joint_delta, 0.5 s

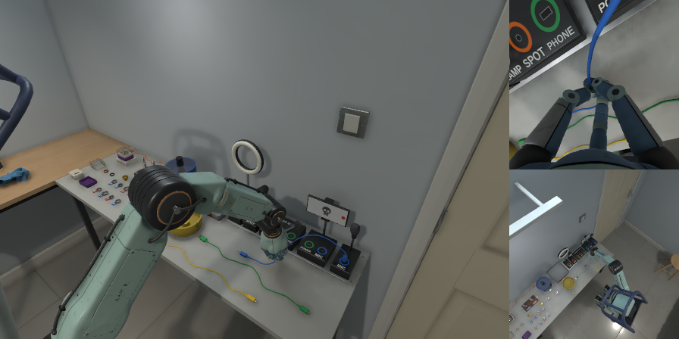R joints 13 26 95 8 37 131, 542 -117 36, 22 0 -98, -84 -50 -19, 9, tips 0 8 142, 3 -11 144, 16 7 139. Torso joints 177. Base. Camera -34 -437 818, 68 49 -54, 58 -82 -1

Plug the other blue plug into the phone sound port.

R501504501496495501531t500463504i521523502m457509508 B500500500
